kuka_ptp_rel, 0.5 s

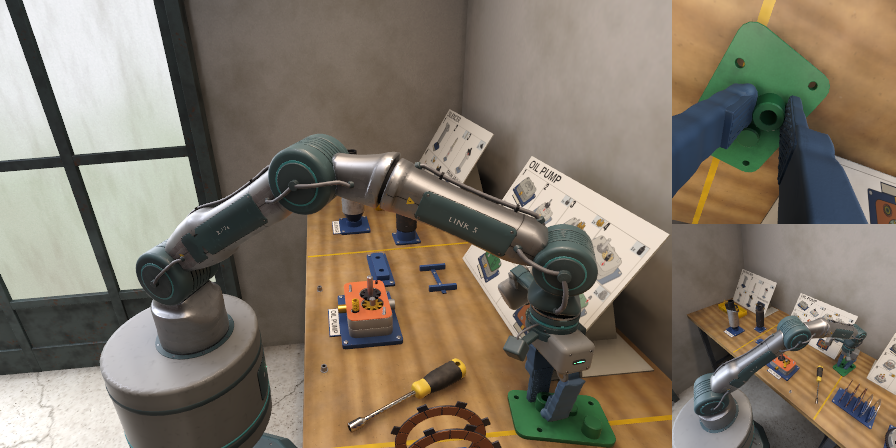R joints 35 50 60 1 69 -34, 611 -403 22, 1 1 -100, 2 100 1, 25. Torso joints 32. Base. Camera 236 -830 569, 15 90 -42, 98 -20 -7

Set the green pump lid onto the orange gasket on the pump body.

PTP_REL {A1 -0.18, A2 -1.96, A3 1.32, A4 -0.16, A5 0.25, A6 1.95}
GRIP(0.5)
